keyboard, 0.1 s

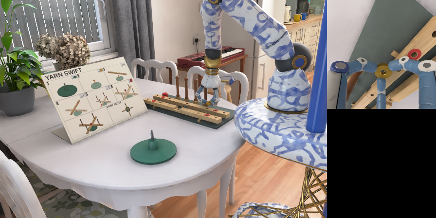R 193 453 1168, -5 100 6, -66 2 -75, 27, tips 0 -18 131, 21 11 132, -20 11 132. Base. Camera 499, -2 37 93, 100 6 0

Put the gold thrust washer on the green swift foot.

> a19 r7 s12 i2 j3 x15
